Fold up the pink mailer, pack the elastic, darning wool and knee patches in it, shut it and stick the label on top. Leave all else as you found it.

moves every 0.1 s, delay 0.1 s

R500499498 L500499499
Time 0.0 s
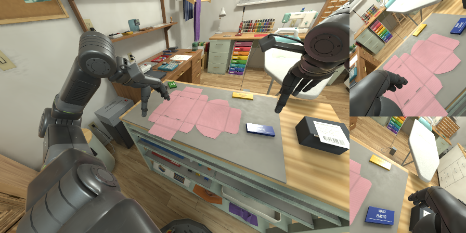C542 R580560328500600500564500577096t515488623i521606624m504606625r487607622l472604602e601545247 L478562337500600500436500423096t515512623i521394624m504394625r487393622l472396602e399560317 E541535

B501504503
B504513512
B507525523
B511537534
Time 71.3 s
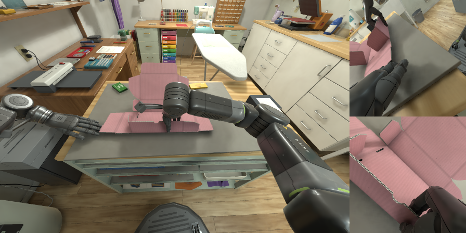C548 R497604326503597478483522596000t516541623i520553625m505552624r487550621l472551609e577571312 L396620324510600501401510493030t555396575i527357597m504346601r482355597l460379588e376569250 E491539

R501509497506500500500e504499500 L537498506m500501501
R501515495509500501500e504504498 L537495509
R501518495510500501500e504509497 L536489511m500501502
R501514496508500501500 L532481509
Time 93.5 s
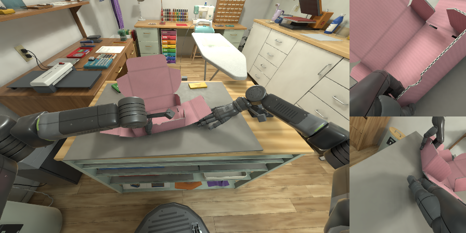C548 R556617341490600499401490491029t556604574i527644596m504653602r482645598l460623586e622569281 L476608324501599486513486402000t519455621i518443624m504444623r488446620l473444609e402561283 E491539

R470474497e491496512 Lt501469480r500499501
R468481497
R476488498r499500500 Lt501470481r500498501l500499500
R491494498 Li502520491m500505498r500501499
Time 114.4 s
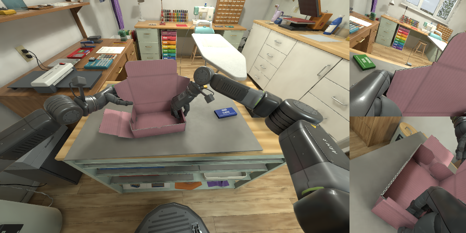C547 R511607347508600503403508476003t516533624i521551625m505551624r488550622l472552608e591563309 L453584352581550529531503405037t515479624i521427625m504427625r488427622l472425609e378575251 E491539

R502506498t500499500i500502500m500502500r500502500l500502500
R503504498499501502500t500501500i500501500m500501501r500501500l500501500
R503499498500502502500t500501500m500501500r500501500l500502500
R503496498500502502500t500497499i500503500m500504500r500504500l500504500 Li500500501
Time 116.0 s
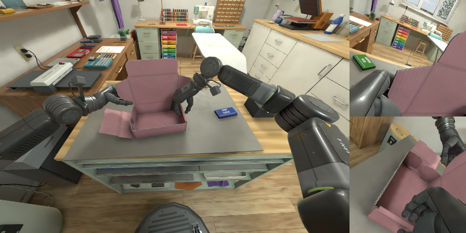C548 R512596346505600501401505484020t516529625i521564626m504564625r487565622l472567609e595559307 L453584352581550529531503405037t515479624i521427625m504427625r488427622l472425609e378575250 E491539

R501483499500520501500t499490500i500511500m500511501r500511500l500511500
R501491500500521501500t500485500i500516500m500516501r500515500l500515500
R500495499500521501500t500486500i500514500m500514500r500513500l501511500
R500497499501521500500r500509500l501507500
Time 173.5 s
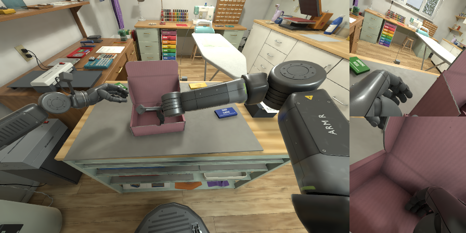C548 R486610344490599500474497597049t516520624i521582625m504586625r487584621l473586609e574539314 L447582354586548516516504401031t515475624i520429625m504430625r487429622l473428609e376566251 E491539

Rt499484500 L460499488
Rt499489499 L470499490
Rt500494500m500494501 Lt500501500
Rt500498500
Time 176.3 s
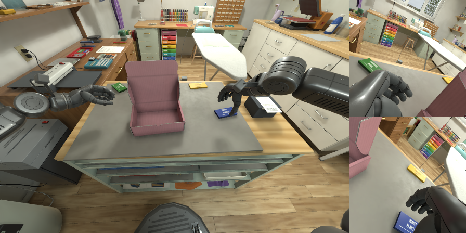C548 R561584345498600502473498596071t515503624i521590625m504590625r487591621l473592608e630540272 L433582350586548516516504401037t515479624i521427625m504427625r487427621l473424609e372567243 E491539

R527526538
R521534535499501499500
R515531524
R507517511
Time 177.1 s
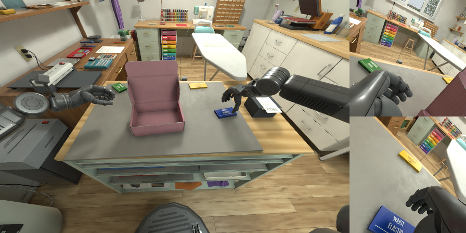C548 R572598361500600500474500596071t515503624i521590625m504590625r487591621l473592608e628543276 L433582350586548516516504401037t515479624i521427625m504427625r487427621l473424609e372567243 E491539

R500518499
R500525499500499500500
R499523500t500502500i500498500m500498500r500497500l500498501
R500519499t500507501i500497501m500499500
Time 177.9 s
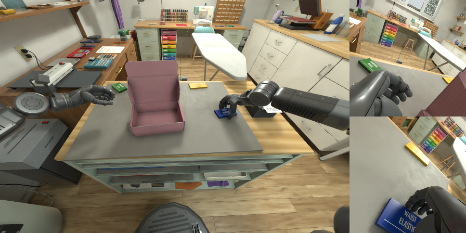C548 R572610361500600500473500596066t515507624i521588625m504588625r487588621l473590609e628546277 L433582350586548516516504401037t515479624i521427625m504427625r487427621l473424609e372567243 E491539

Rt500504500i500497500m500497500r500497500l500498500
Rt500506500i500495500m500495500r500495500l500496500
Ri500494500m500495500r500495500l500496500
Rt500505500i500495500m500495500r500495500l499495500
Rt500504500i500495500m500495500r500495500l499495500
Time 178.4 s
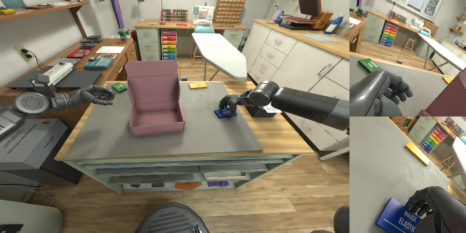C548 R572610361500600500473500596059t515510624i521584625m504585625r487585621l473587609e627546277 L433582350586548516516504401037t515479624i521427625m504427625r487427621l473424609e372567243 E491539

Rt500504500i500495500m500495500r500495500l500495500
Rt500499500i500495500m500495500r500495500l500495500
Rt500502500i500499500m500500499r500495500l500496500
Rt500508500i500499500m500500499r500499500
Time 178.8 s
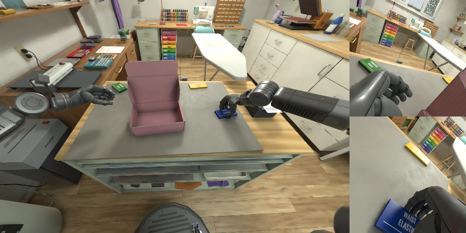C548 R572610361500600500473500596052t515512624i521579625m504580626r487579621l473581609e627546277 L433582350586548516516504401037t515479624i521427625m504427625r487427621l473424609e372567243 E491539

Rt501514499i500497500m500500499
Rt501514499i500496500m500498500
Ri500493500m500496500l500498500
Rt500511499i500492499m500495500
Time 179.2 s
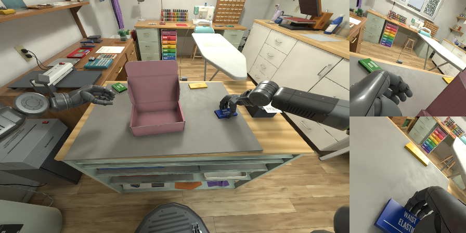C548 R572610361500600500473500596050t516514624i521580626m504580625r487579622l472577609e627546277 L433582350586548516516504401037t515479624i521427625m504427625r487427621l473424609e372567243 E491539

hold
Ri500493499
Rt499512498
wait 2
R501499499
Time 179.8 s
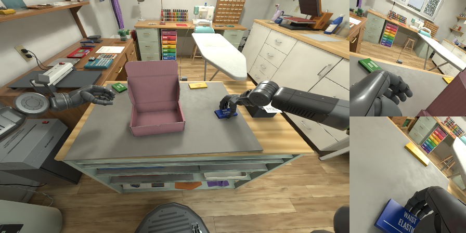C548 R572610361500600500473500596050t515514624i521579625m504579625r487579622l473576609e628546277 L433582350586548516516504401037t515479624i521427625m504427625r487427621l473424609e372567243 E491539

hold
hold
hold
R499477496e502492496
R496457492e502486495
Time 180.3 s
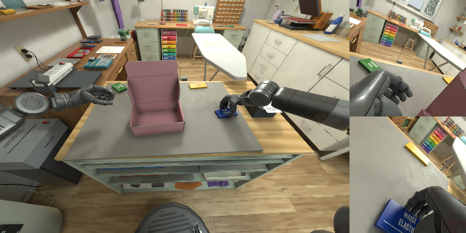C548 R572610361500600500473500596050t515514624i521579625m504579625r487579622l473576609e628546277 L433582350586548516516504401037t515479624i521427625m504427625r487427621l473424609e372567243 E491539

R491445485501501500500
R487451477
R481458469
R475468463500501499500 L496499499
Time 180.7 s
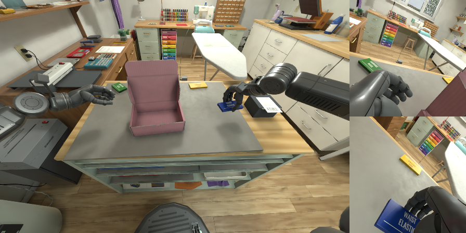C548 R569590355500600501474499597050t515514624i521579625m504579625r487579622l473576609e629542273 L433582350586548516516504401037t515479624i521427625m504427625r487427621l473424609e372567243 E491539

R466477462 L478500499500501503500
R458483467501502500500 L456501499500502507500
R452488473e484482521 L443502499500503511500
R447492479499502500500e477476530 L441504499500504515500t500503500i500497500m500497500r500497500l500497500
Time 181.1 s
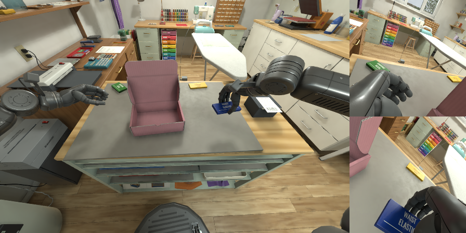C548 R557582343501600502476498597050t515514624i521579625m504579625r487579622l473576609e629539273 L425582350585551515515504401037t515479624i521427625m504427625r487427621l473424609e371567242 E491539

R446495484e470474535 L446504499500505517500t500509500i500491500m500491500r500491500l500491500
R445497487499501500500 L450504499500506519500t500514500i500486500m500486500r500486500l500486500
R445498488499501501500 L454505499500506520500t500517500i500483500m500483500r500483500l500485498
R446499490 L457504500501506519500t500513500l500490498
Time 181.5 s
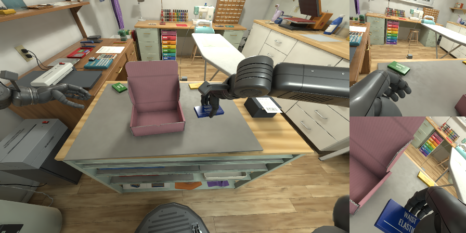C548 R534581335501600501478499597050t515514624i521579625m504579625r487579622l473576609e618530286 L400586349570571509506506400057t515489624i521417625m504417625r487416622l473413609e372565243 E491539

R445499490499502501500e450482534 L459505500501506519500
R445499490e446480530 L461505500500506520500
R445498491500502500500 L463505500500505520500
R445499492 L464505500500505520500
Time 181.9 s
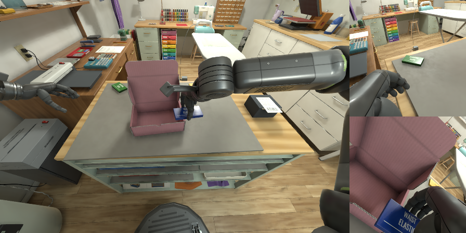C548 R512580331500600500480500598050t515514624i521579625m504579625r487579622l473576609e599523299 L383589349550587504496507400077t515499624i522408625m504407625r487407622l473406607e373562247 E491539

R446502498500501501500 L466507500500505519500
R448504506500501501500e445499517 L466506500500506520500
R458509521500502501500e454503513 L468505500500506520500
R469516532 L468506500500506520500
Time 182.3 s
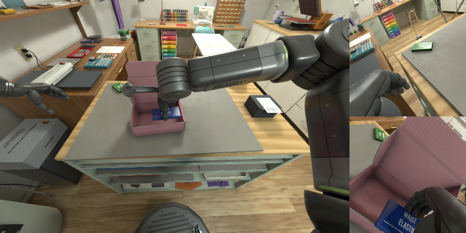C548 R493581331500600500481500598050t515514624i521579625m504579625r487579622l473576609e577520307 L370592349529596501488505401077t515499624i522408625m504407625r487407622l473406607e375559252 E491539

R482529532501501500500 L469506499501505519500
R490543525501501500500 L472506499501505518500
R496552514 L481503499500503512500
R499552506e490530509 L493500499500502506500
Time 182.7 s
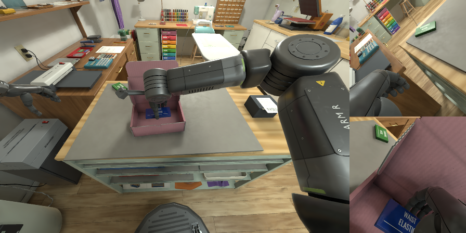C548 R483592342501600500483500599050t515514624i521579625m504579625r487579622l473576609e566526312 L357595349504600500480501402077t515499624i522408625m504407625r487407622l473406607e377557255 E491539

R501539502e493521506 L500498499
R501523500e495512503 Le500497501
R501509499
hold
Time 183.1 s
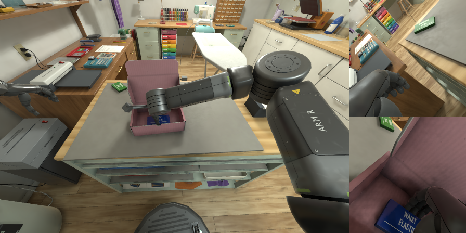C548 R483609343500600500484500599050t515514624i521579625m504579625r487579622l473576609e563535314 L354596348499600500478500402077t515499624i522408625m504407625r487407622l473406607e377557255 E491539

hold
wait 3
R502499499
L502498499
R502499500
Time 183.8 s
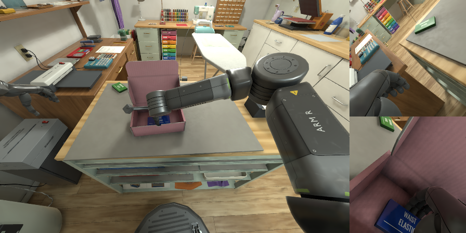C548 R483609344500600500484500599050t515514624i521579625m504579625r487579622l473576609e563536314 L354596349499600500478500402077t515499624i522408625m504407625r487407622l473406607e377556255 E491539

R502499500
hold
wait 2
Rt500506500i500497500m500498500
Rt500499500i500499500m500499500r500499500
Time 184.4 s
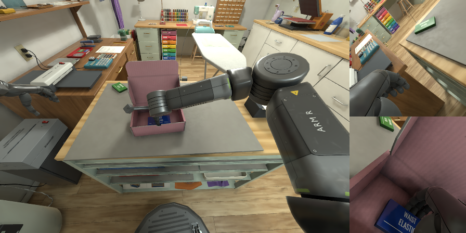C548 R483609344500600500484500599050t515514624i521579625m504579625r487579622l473576609e563536314 L354596349499600500478500402077t515499624i522408625m504407625r487407622l473406607e377556255 E491539

Ri500501500m500501500r500501500l500501500
Rt500499500i500502500m500502500r500502500l500502500
Rt500499500i500503500m500503500r500503500l500503500
Rt500498500i500503500m500503500r500504500l500504500
Rt500496500i500504500m500505500r500505500l501506500
Rt500497500l500507500
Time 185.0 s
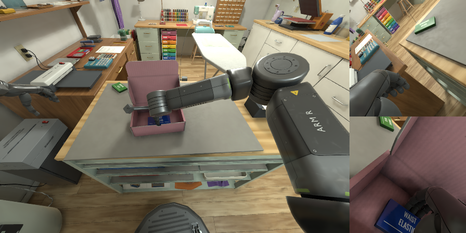C548 R483609344500600500484500599056t515511624i521582626m504582625r487582622l473579609e563536314 L354596349499600500478500402077t515499624i522408625m504407625r487407622l473406607e377556255 E491539

Rm500502500
Ri500501500
R501488499l500502500
R502468498l500502500
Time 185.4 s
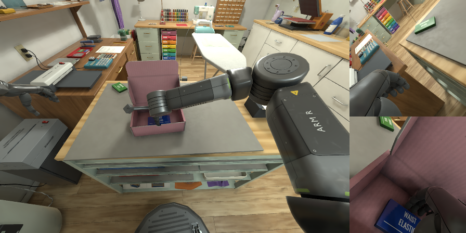C548 R483609344500600500484500599062t515508624i521585626m504585625r487586622l473585609e563536314 L354596349499600500478500402077t515499624i522408625m504407625r487407622l473406607e377556255 E491539

R503451496l500502500e508474493
R505446492501499500500e508470491
R508450484501498500500e514471489
R512459473502497501500e517476489
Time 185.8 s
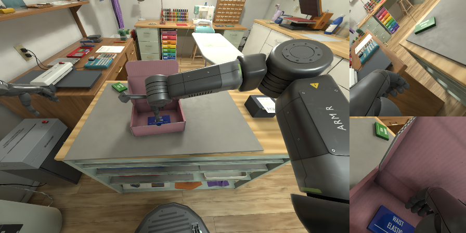C548 R484594342500600501483499599062t515508624i521585626m504585625r487586622l473588609e566527312 L354595349499600500478500402077t515499624i522408625m504407625r487407622l473406607e377556255 E491539

R521470468503496501500e527480488
R534481468504495501500
R545491478504495501500
R551496490503495501500
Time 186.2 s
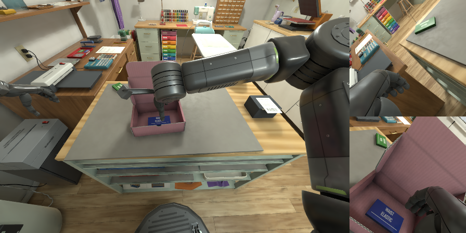C547 R492582332499600505478495597062t515508624i521585626m504585625r487586622l473588609e576519308 L354596349499600500478500402077t515499624i522408625m504407625r487407622l473406607e377556255 E491539

R554497500503495501500
R554497503503495501500e559511472 L501498499
R554497502504495501500
R554497501504495500500
